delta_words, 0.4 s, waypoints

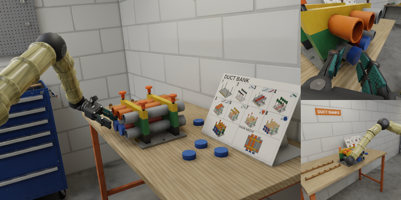R -246 452 1380, 81 42 -42, -56 28 -78, 42. Base. Camera 526, -3 25 97, 99 10 0

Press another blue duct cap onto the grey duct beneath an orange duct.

R right 15 down 11 near 13 tipaway 0 close 3 B500500500
